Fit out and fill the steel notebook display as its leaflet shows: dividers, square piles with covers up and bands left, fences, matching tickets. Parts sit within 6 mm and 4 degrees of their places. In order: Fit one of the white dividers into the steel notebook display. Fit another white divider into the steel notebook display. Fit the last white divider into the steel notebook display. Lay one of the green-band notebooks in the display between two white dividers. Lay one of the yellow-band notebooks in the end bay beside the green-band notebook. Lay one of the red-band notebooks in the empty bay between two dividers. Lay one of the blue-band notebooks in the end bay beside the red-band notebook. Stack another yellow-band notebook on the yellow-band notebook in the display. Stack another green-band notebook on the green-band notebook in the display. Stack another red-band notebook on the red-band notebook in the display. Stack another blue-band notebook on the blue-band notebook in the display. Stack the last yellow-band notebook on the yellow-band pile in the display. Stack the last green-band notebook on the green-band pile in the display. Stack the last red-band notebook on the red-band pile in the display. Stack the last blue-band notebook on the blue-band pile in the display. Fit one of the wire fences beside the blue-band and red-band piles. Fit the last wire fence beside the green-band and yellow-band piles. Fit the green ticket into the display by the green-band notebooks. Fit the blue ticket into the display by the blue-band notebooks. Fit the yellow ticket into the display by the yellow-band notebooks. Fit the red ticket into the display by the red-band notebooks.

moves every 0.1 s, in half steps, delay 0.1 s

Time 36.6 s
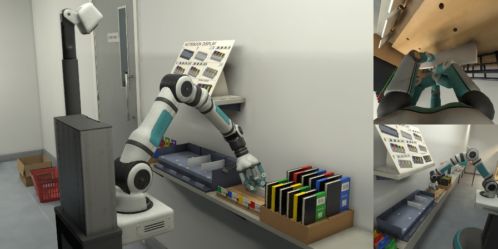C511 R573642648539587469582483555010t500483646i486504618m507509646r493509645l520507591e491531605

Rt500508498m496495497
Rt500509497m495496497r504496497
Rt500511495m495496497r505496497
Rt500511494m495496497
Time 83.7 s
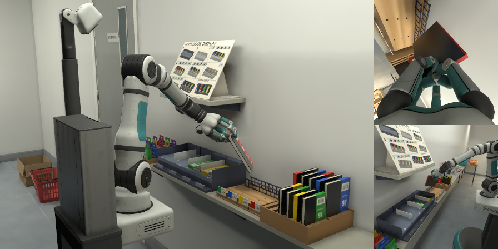C511 R544593670580560501559421485020t500496643i486504617m512522646r487522647l520507591e460513583

R422494599501466489500
R425496602499466490500
R427498602498468492500
R429500603498470494500
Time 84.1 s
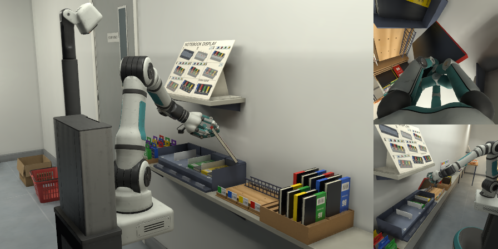C511 R527592693582553521554416500020t500497643i486504617m512522646r487522647l520507591e458515588

R432502604499470496500
R432504604499468496500
R429504603499468496500
R429506603499470496500
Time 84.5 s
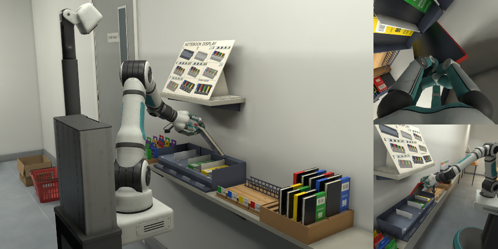C511 R511593718577551539550414514020t500496643i486504617m512522646r487522647l520507591e456518599

R433510600499472496500
R440510590499474498500
R452508572502478499500
R473504539502486499500
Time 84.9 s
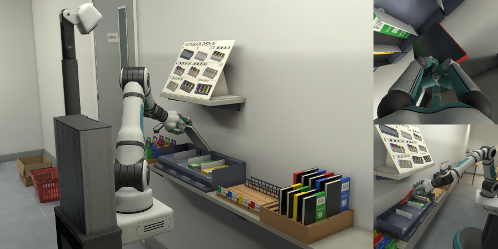C511 R496596739569550553545414524020t500496643i486504617m512522646r487522647l520507591e453525611

R493498510
hold
R503496497502500499500
hold
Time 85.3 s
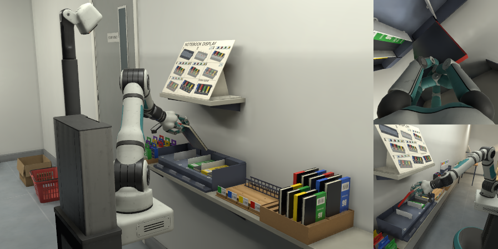C511 R494597743566550556544414526020t500497643i486504617m512522646r487522647l520507591e452526613

hold
hold
hold
R503520497502502499500
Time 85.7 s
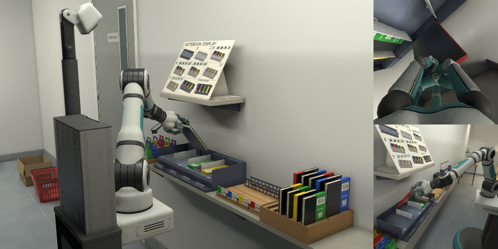C511 R494597743566550556544414526020t500496643i486504617m512522646r487522647l520507591e453526613

R504542501
R504554501
R501552498
R496544493
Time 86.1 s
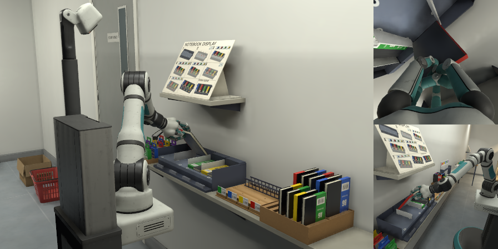C511 R495607744567550555544414525020t500496643i486504617m512522646r487522647l520507591e453529617

R489534491503500497500
R479532483
R471534479503500497500
R469540478503500495500i495503492
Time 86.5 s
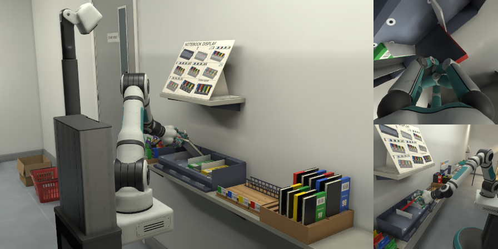C511 R492615741568548556543413523020t500497643i486504617m512522646r487522646l520507591e452531619

R471544479503500495500i494504490
R476546482503500497500i496502494m493486493r506486493
R479548483501500498500t500521482i497501496m494487494
R484550486501500498500t500522481m494489495r505488495
